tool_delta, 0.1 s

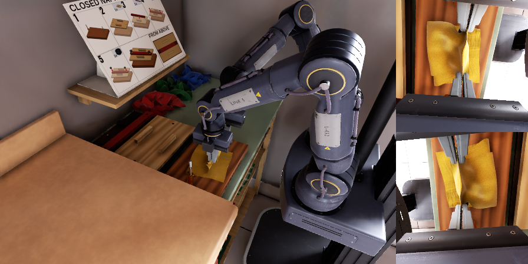R 99 589 721, -8 99 -14, -91 -2 41, 2. L 55 589 627, 5 99 14, 91 1 -42, 3. Base. Camera 680, 1 61 79, 100 -1 0

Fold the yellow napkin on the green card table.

R505514465495500501501 L506485465505500503499 B500500500
